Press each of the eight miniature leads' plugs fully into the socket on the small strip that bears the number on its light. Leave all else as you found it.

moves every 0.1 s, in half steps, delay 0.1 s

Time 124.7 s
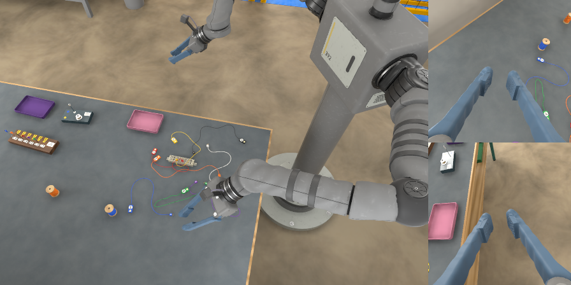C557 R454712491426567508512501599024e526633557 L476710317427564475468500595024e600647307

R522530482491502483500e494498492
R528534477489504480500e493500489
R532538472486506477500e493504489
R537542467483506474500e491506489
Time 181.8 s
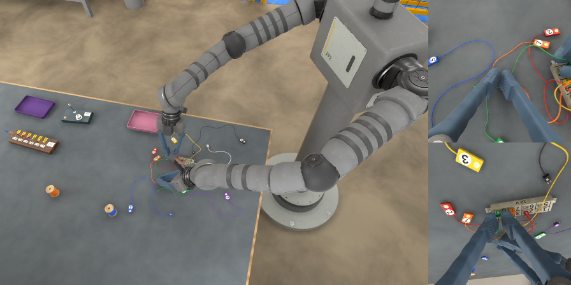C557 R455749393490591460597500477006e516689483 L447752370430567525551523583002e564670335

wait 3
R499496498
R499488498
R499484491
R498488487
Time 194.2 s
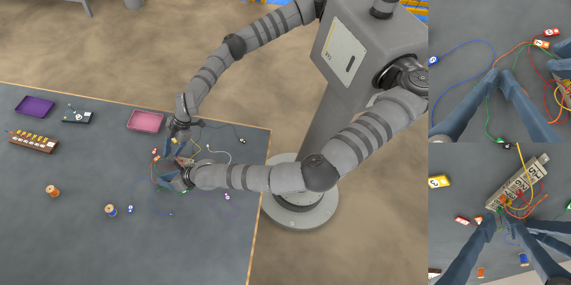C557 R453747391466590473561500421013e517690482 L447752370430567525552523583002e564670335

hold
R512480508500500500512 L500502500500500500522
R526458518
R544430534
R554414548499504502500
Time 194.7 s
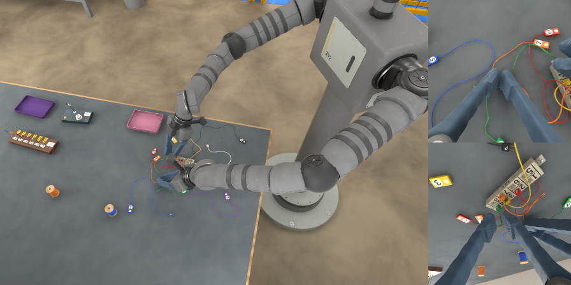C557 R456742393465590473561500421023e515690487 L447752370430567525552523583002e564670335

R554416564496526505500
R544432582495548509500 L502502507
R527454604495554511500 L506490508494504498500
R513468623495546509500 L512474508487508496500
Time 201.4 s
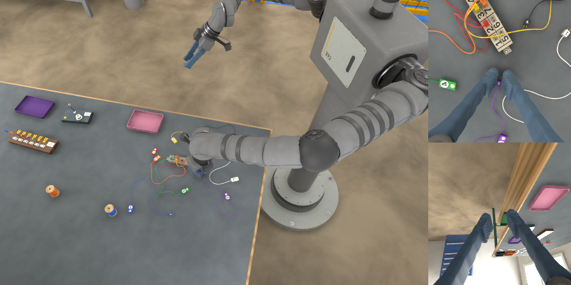C557 R469713486443582496507500400025e532676566 L483753379489598513576500565007e560651341

L493500502500436500500
L492500500500436500500
L492500500500436500500
L492500500500436500500
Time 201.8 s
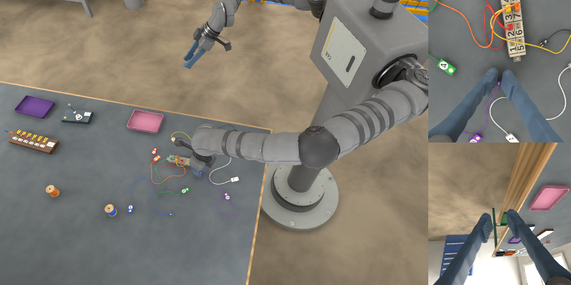C557 R469713486443582496507500400025e532676566 L482753379484598508545500590007e559649342

L492500498500434500500
L490500497500434500500
L490500497500436500500
L489500497500436500500
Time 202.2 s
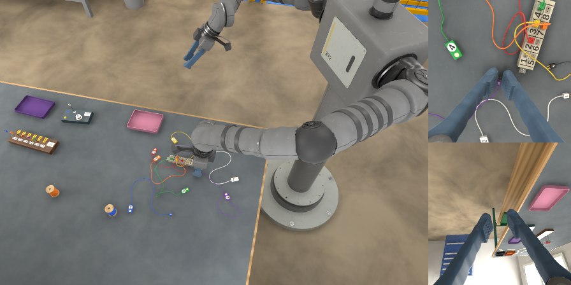C557 R469713486443582496507500400025e532676566 L480753379483599501505500600007e557648346

L489502495500436500500e490508518
L490502493500436500500e490512518
L490502491500438500500e490510518
L491500489498438499500e489506522
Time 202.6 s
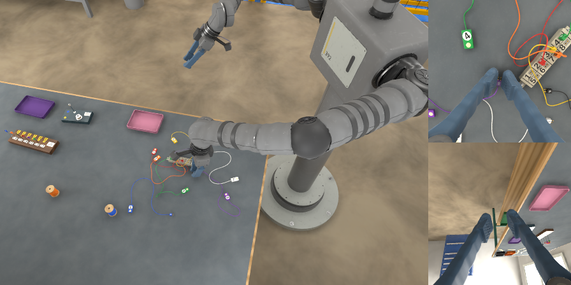C557 R469713486443582496507500400025e532676566 L479753378484599494465500594007e555650349

L489500488498438499500e488506526
L490500484498436499500
L489500480499438502500
L491504481499452502500
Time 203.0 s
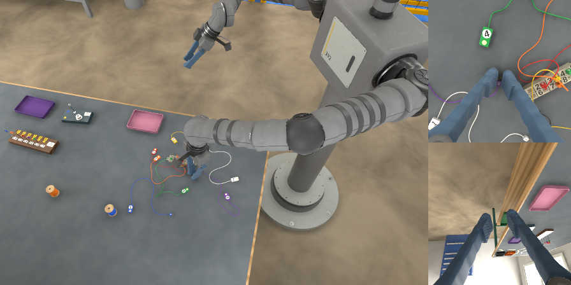C557 R469713486443582496507500400025e532676566 L477753375488599488431500573007e553651353

L491508483500470500500
L495508490500486500500
L497506495
hold
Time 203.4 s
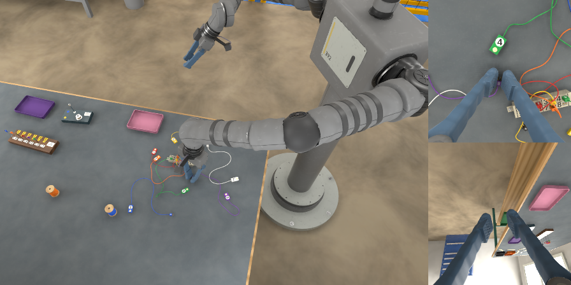C557 R469713486443582496507500400025e532676566 L475754373490598486419500558007e552653355

hold
hold
L500500500500500500519
hold
hold
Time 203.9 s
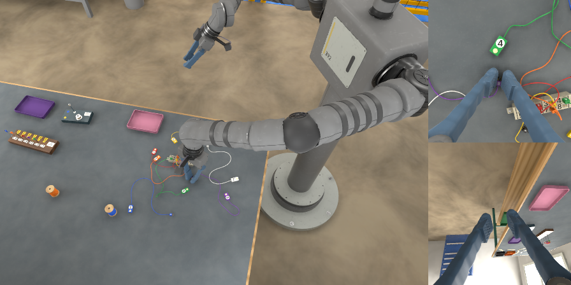C557 R469713486443582496507500400025e532676566 L475754372490598486419500558007e552653354

hold
hold
hold
hold
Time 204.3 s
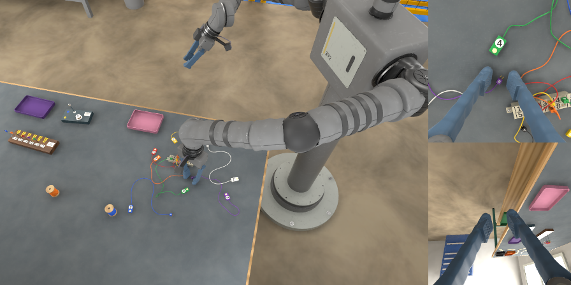C557 R469713486443582496507500400025e532676566 L475754373489598486419500558026e552653355

hold
hold
hold
hold
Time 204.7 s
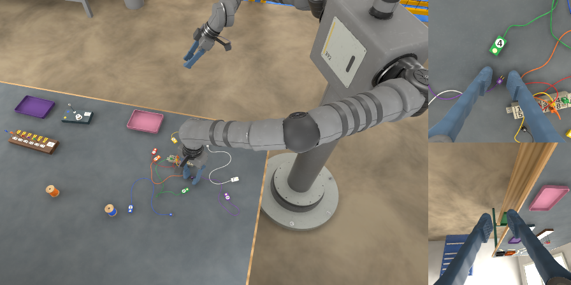C557 R469713486443582496507500400025e532676566 L475754373490598486419500558026e552653355

hold
R499500498502498501512 L501500498
R500504485508488502500 L500480492498502499500
R502510467515476505500 L502458480495504503500
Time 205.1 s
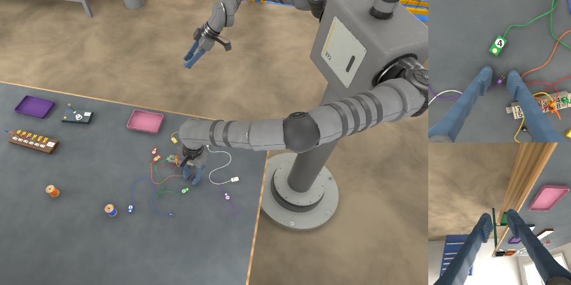C557 R468714485443582496508501400025e532676565 L475754372490598486419500558026e552652354

R506518431523462507500 L499428454489514509500
R508526398528454511500 L501414429481522515500e540434439
R508532377530452511500 L499410406477530522500e552432424
R508534371528454511500 L502414398476532524500e564444415
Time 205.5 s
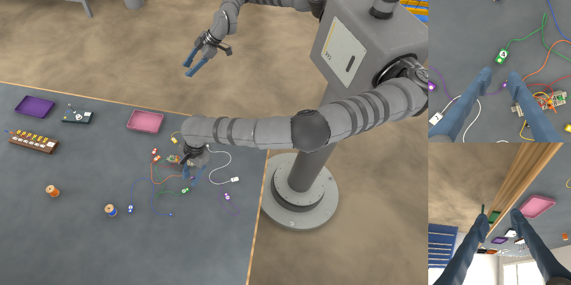C557 R469717472440580494531516406037e525682554 L475741363481596479425500566026e558641345

R509532369528456513500 L501418394475532528500e574456409
R509532369528458513500 L502422390475534528500e584476404
R509532369529458513500e465524389 L501426387476534530500e593488401
R508530371529456513500e471516389 L501430385477536533500
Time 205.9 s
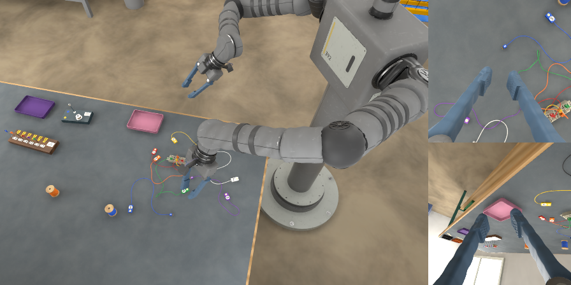C557 R471723448436577491553535422037e517689533 L476726343460587471441500581026e573635328

R508530371531454514500 L499430385478536537500
R509530369533452514500 L502436390480536538500
R509528369537448517500 L502448413486532533500
R506526370542442521500 L504466439491524524500
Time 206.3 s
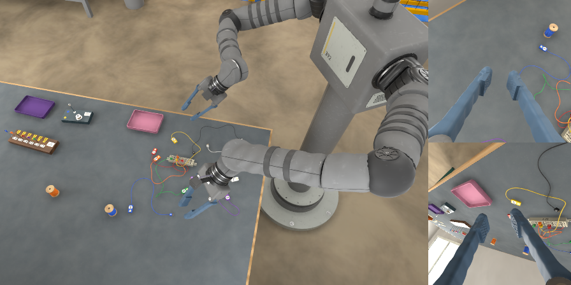C557 R472729424433573488568554450037e514691513 L476714323436571472460500592026e592636312

R505522380546438522500 L502480467495514515500
R504518390549438523500e493474414 L500492485498506508500
R504514405551438526500e493466427
R502510417551436526500
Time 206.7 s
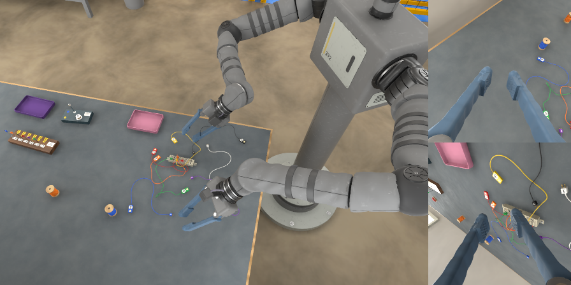C557 R473733402429568483569572496037e512687495 L476710317427564476468500595026e598639309

R501508429552438528500
R500504439552438528500
R501502450553440531500
R499498456553442531500
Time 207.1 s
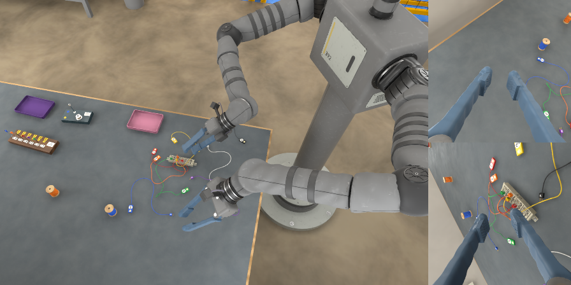C557 R474734389425561476548576545037e512681487 L476710317427564476468500595026e598639309

R501498461555444531500e494454471
R500498465555444533500e496450472
R502498467556446536500
R501500469556446536500
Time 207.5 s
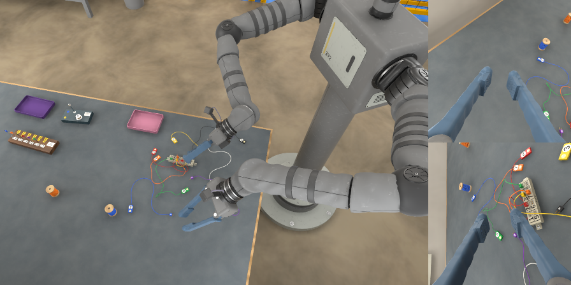C557 R474734382422555469510560580037e511673481 L476710317427564476468500595026e598639309

R503504470555448538500
R503512470555450538500
R504528472557450540500
R506542475553454539500e513486458
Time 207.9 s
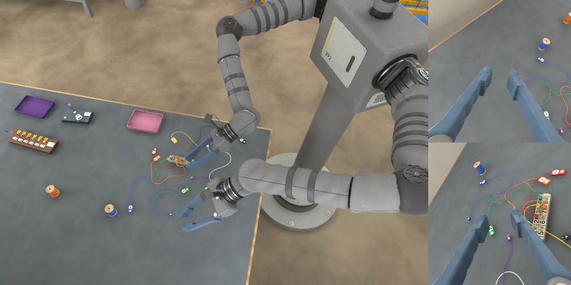C557 R474735377421548461471526592037e512667475 L476710317427564476468500595026e598639309

R503552484537468528500e513504464
R502550492519484514500e511518476
R501536498
hold
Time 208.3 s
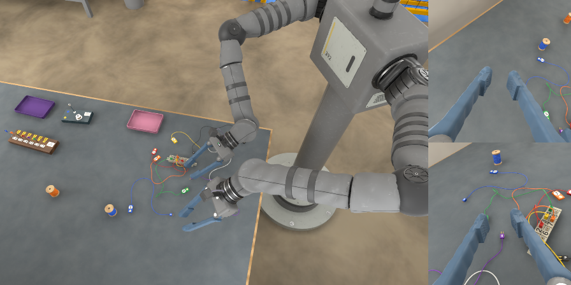C557 R475744374421544457452500588037e514669470 L476710317427564476468500595026e598639309

R502504499500500500500
hold
R500500500
R500500500500502500479
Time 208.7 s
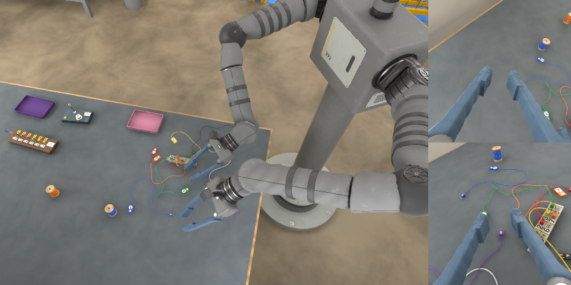C557 R475745374421544457452500588037e515669470 L476710317427564476468500595026e598639309

R498504499498506499500
R501510498498512499500
R501518498500514500500
R503524497500512500500
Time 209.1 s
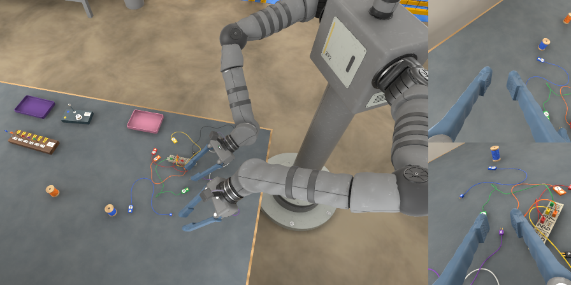C557 R475746374419544460456501590037e516672468 L476710317427564476468500595026e598639309

R503526497
R501524498
R500522500
R500518500
